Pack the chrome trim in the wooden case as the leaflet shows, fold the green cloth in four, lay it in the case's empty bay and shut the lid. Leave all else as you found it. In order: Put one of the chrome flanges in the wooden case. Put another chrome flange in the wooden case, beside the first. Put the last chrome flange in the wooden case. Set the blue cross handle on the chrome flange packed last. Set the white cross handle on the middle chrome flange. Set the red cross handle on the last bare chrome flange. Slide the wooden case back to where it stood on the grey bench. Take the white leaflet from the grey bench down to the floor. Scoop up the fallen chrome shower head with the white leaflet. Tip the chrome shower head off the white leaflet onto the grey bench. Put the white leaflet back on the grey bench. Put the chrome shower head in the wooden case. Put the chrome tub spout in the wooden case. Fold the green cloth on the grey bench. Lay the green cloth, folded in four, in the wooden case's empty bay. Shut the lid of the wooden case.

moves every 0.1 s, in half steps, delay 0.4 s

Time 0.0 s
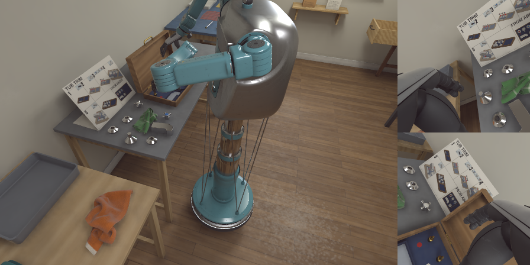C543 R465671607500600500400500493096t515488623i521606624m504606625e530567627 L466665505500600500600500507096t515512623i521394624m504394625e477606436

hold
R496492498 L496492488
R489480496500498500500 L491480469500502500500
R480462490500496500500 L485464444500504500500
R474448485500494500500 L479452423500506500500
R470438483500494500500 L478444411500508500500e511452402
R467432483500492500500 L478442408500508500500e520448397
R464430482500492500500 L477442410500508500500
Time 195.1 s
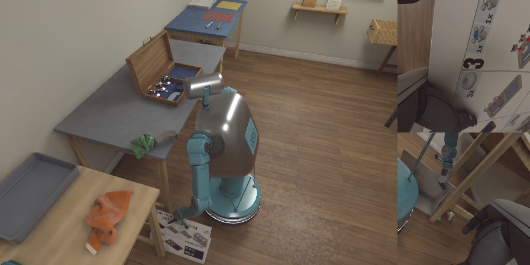C543 R515859574484597480439474425040t515509625i515584625m507544574e567765639 L457901449430568478477450416000t516462624i521451625m505450624e509790422

L478500511
L485500506
L490500503
L491500502
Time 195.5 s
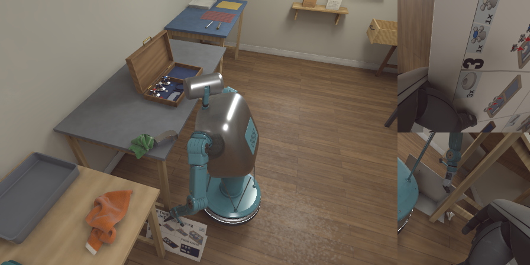C543 R515859574484597480439474425040t515509625i515584625m507544574e567765639 L449901453430568478477450416000t516462624i521451625m504450624e503792424

L492500503
L494500502
L494500502
L494500502
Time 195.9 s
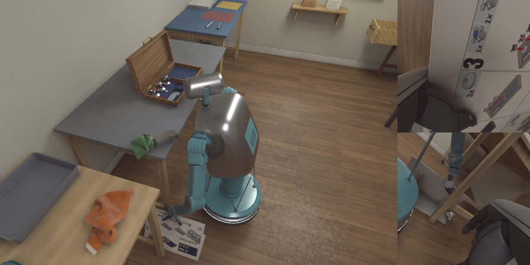C543 R515859574484597480439474425040t515509625i515584625m507544574e567765639 L447901454430568478477450416000t516462624i521451625m504450624e501792425

L494500502
L494500502
L494500502
L494500502
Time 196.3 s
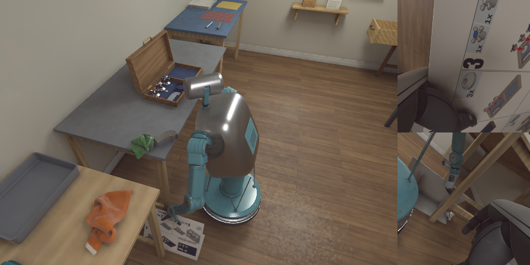C543 R515859574484597480439474425040t515509625i515584625m507544574e567765639 L446901454430568478477450416000t516462624i521451625m504450624e500792425

L496500501
L496500501
L496500501
L496500501
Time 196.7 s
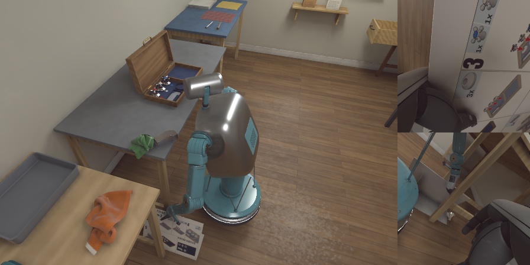C543 R515859574484597480439474425040t515509625i515584625m507544574e567765639 L444901455430568478477450416000t516462624i521451625m504450624e499792425

L496500501
L496500501
L496500501
hold
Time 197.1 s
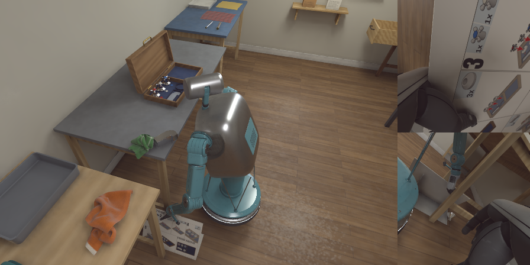C543 R515859574484597480439474425040t515509625i515584625m507544574e567765639 L444901455430568478477450416000t516462624i521451625m504450624e498792425

hold
hold
L498500501
hold
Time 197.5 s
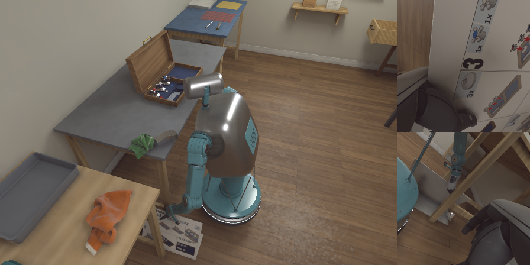C543 R515859574484597480439474425040t515509625i515584625m507544574e567765639 L443901455430568478477450416000t516462624i521451625m504450624e498792426

L496500501
hold
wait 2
L503500500
L509500498
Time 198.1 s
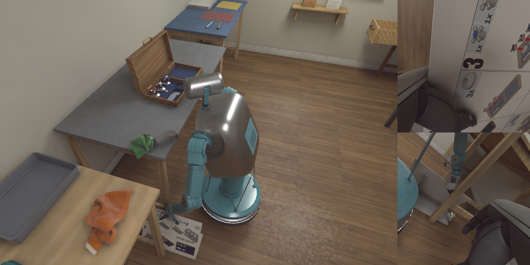C543 R515859574484597480439474425040t515509625i515584625m507544574e567765639 L442901455430568478477450416000t516462624i521451625m504450624e497792426

L521500494
L532500489
L539500485
L545500483
L546500485
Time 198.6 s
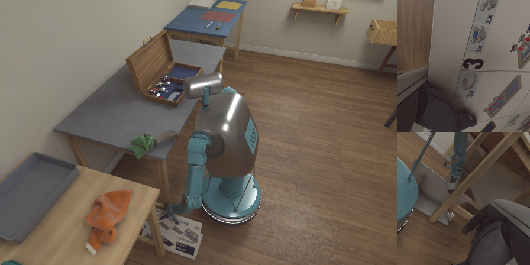C543 R515859574484597480439474425040t515509625i515584625m507544574e567765639 L443901455430568478477450416000t516462624i521451625m504450624e499792425

L540500487
L528502491
L520502493
hold
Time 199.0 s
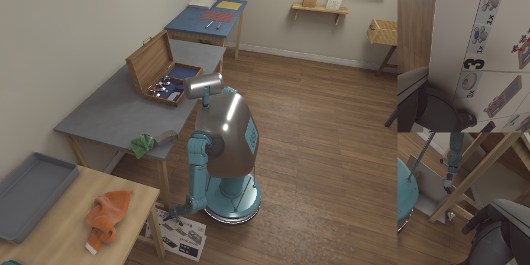C543 R515859574484597480439474425040t515509625i515584625m507544574e567765639 L452901452430568479477450416000t515462624i521451625m504450624e506791423

L506502498
L502502499500500500500
hold
L500502500
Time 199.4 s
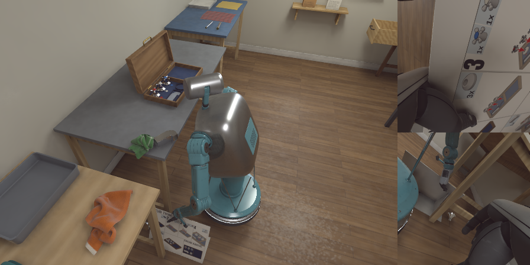C543 R515859574484597480439474425040t515509625i515584625m507544574e567765639 L457901450430568479477450416000t515462624i521451625m504450624e510791423

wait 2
L422508526504500505500
L347514553504500509500
L298512568504500512500t506460478i497526485m501511494
L288466568506500518500
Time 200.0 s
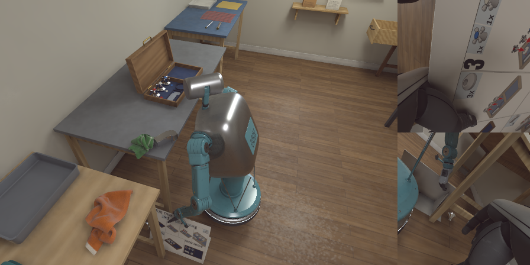C543 R515859574484597480439474425040t515509625i515584625m507544574e567765639 L458901450430568479477450416000t515462624i521451625m504450624e510791423

L281410568508500524500
L358376547511500527500
L459376516511500527500
L510392493508500524500
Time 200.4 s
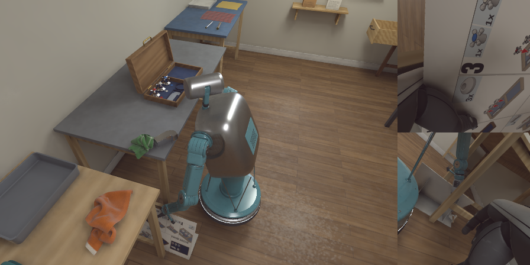C543 R515859574484597480439474425040t515509625i515584625m507544574e567766639 L423900462425563480481451415000t515464624i521453625m503451624e484794435

L505434494503502510500t505461478i497527483m502512493
L499488498496502495500e490490490
L496510501497500492500e482498506
hold
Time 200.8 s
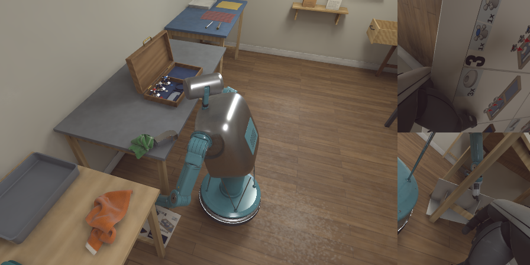C543 R515859574484597480439474425040t515509625i515584625m507544574e567765639 L406875468415550484490454412000t515463624i521452625m503451624e486790425

L500500500
hold
hold
hold
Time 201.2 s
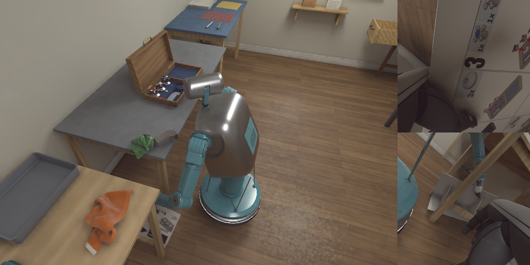C543 R515859574484597480439474425040t515509625i515584625m507544574e567765639 L405874468416552484488453412000t515463624i521452625m506451624e484788424

L500498500497500500500
hold
L500498500
hold
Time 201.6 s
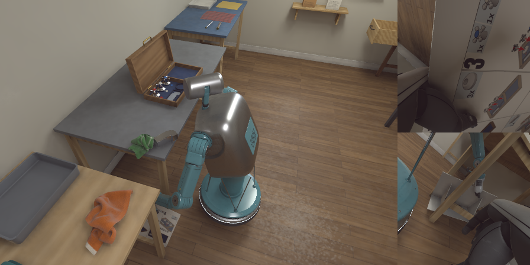C543 R515859574484597480439474425040t515509625i515584625m507544574e567765639 L405874468416552484488454412000t515463624i521452625m506451624e484788424

hold
L506498498
L512498496501500502500
L517496492
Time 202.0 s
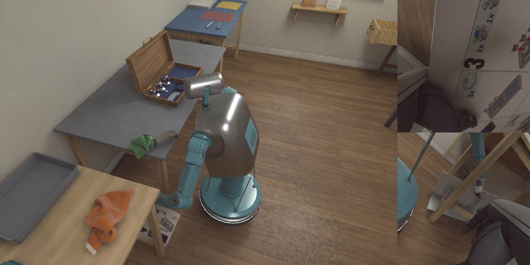C543 R515859574484597480439474425040t515509625i515584625m507544574e567765639 L405874468416552483488453413000t515463624i521452625m506451624e484788424

L521496492501500504500
L526494488t505461479i497527484m499513492
L532496489501500504500
L534494485501500504500
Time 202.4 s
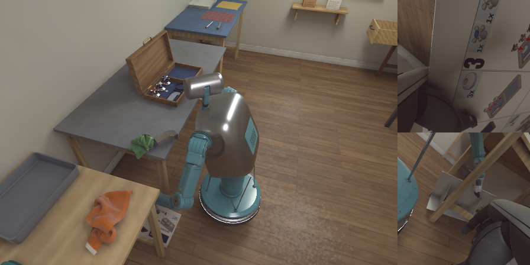C543 R515859574484597480439474425040t515509625i515584625m507544574e567765639 L407874467416552484488453412000t515463624i521452625m506451624e486788423

L538496484501500504500
L547496482
L556496481500500503500
L560496480
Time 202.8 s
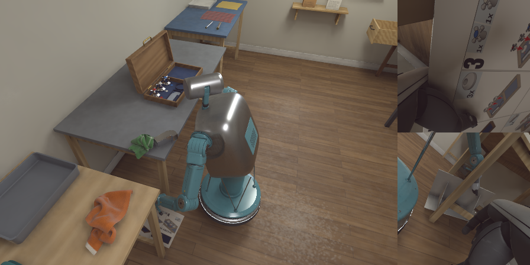C543 R515859574484597480439474425040t515509625i515584625m507544574e567765639 L413873464415550484489454412000t515463624i521452625m505451624e494789421

L562498479
L563498477
L563498477
L564498479
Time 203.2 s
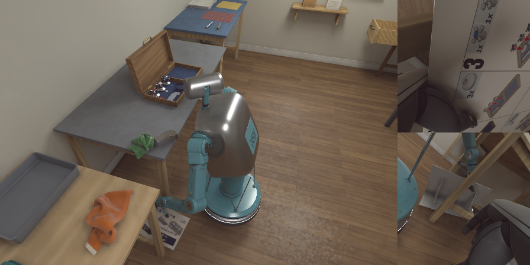C543 R515859574484597480439474425040t515509625i515584625m507544574e567765639 L424873460414549484490454412000t515463624i521452625m505451624e505787418

L563498477
L563498477
L563498480
L563498480
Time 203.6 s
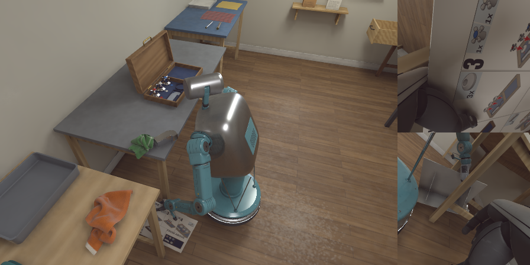C543 R515859574484597480439474425040t515509625i515584625m507544574e567765639 L438873455414549484490454412000t515463624i521452625m505451624e517785416

L563498477
L563498477
L564498479
L564498479
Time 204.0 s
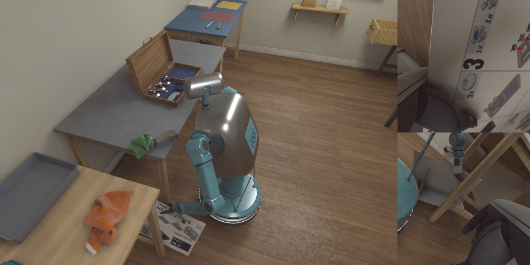C543 R515859574484597480439474425040t515509625i515584625m507544574e567765639 L451872451414549484490453412000t515463624i521452625m505451624e529781416

L563498477
L563498477
L563498477
L563498477
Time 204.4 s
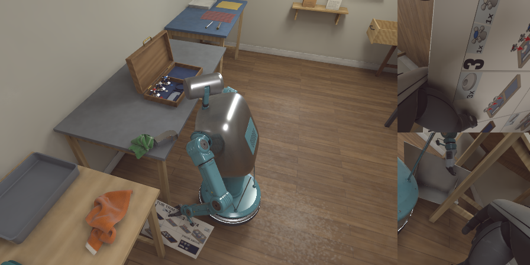C543 R515859574484597480439474425040t515509625i515584625m507544574e567765639 L464872446414549484490454412000t515463624i521452625m505451624e538776417

L562498479
L560498480
L557498482e521484504
L551498484e517486502
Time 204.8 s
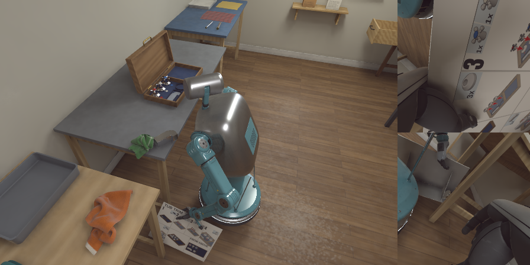C543 R515859574484597480439474425040t515509625i515584625m507544574e567765639 L478872441414549484490453412000t515463624i521452625m505451624e546772418

L542498486e512492503
L532498489e512494506
L526498491
hold
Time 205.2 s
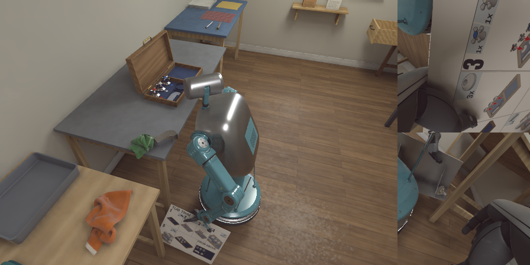C543 R515859574484597480439474425040t515509625i515584625m507544574e567765639 L489872437414549484490453412000t515463624i521452625m505451624e551768420

hold
L500500500t505462480
hold
hold
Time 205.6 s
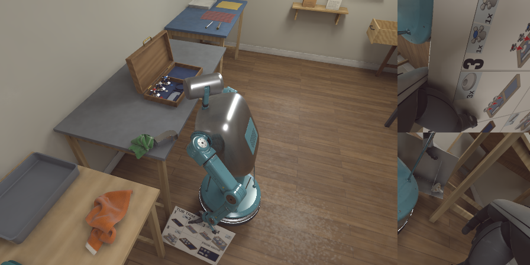C543 R515859574484597480439474425040t515509625i515584625m507544574e567765639 L495872435414549484490453412000t515463624i521452625m505451624e553767420

hold
B498499500
B493495500
B485490500
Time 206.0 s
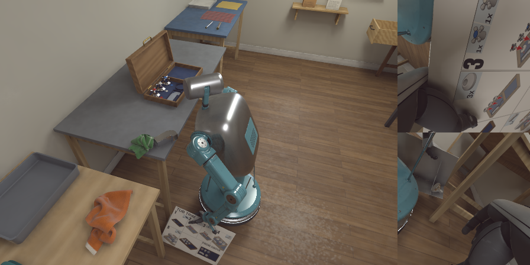C543 R515859574484597480439474425040t515509625i515584625m507544574e567765639 L495872435414548484490453412000t516463624i521452625m505452624e553767421

B477484501
B470479501
B463475501
B457472501
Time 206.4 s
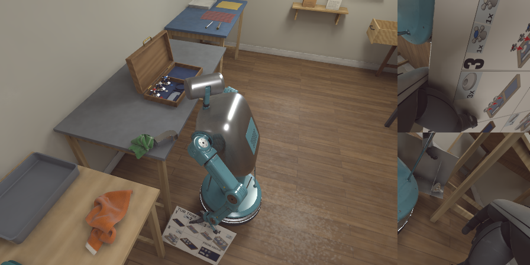C543 R519859575484597480439474425040t515509625i515584625m507544574e571765640 L498872436414549484490453412000t515463624i521452625m505452624e557767422

B453468502
B450465502
Lt504462480m500514491 B447464502
B445463502
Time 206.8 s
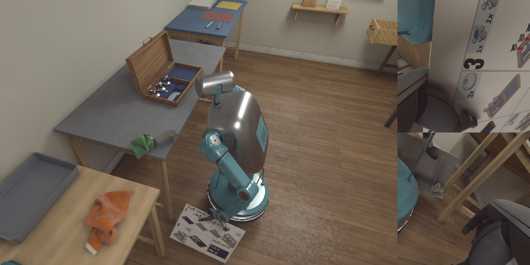C543 R537859580484597480440474425040t515509625i515584625m507544574e589765645 L517872441414548484490453412000t516463624i521452625m505452623e575767427

B444462502
B445462502
B447464501
B450466501
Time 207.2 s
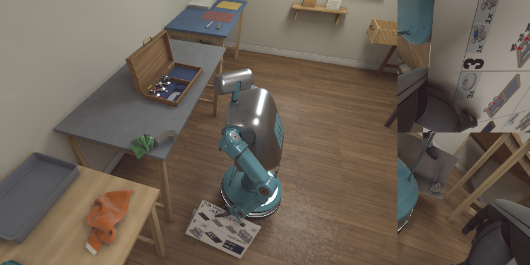C543 R564859587484597480440474424040t515509625i515584625m507544574e615765653 L545872448414548483491453412000t515464624i521452625m505452623e603767434

B453469502
B458472502
B464476501
B471480501
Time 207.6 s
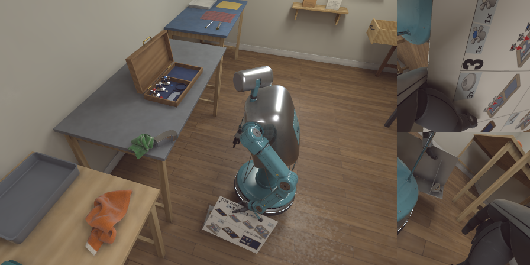C543 R591859595484597479440474424040t515509625i515584625m507544574e642765661 L573872456414548483491453412000t515464624i521452625m505452623e631767442

B478485501
B486490500
B493495500
hold
